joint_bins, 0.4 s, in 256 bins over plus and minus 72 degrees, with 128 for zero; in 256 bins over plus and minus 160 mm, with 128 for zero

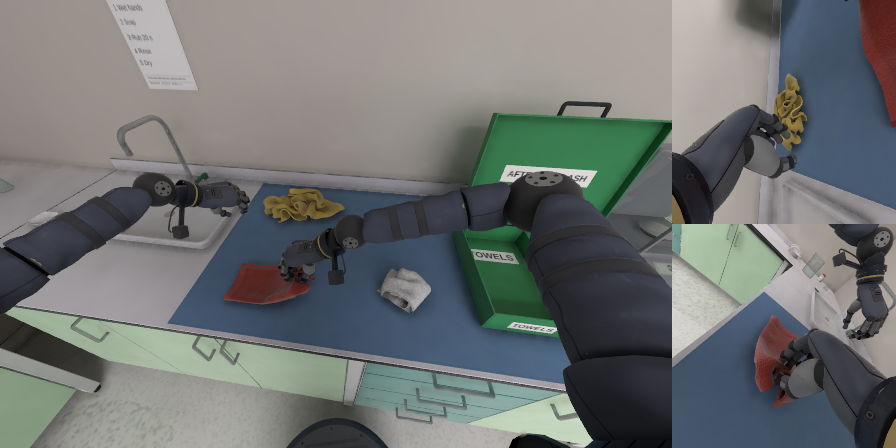R joints 92 25 -114 102 90 -20 -3, 474 63 970, 4 17 -98, 20 96 18, 9, tips 16 37 123, 21 60 125, 4 60 125, -12 56 122, -27 58 109. L joints 75 50 -77 79 99 -41 -63, 688 247 1035, 50 6 -86, -28 95 -10, 26, tips 15 -26 125, 21 -67 125, 4 -67 125, -12 -68 121, -28 -70 109. Torso joints 758. Base. Head -6 43. Camera 133 -8 1475, 73 -7 -68, -10 -100 0

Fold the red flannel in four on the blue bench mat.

129 128 129 128 129 127 128 0 128 128 128 128 128 128 128 128 128 128 127 128 128 127 128 128 128 128 128 128 128 128 69 128 128 128 128 128 128 128 128 128 128 128 128 128 128 128 128 128 128 128 128 128
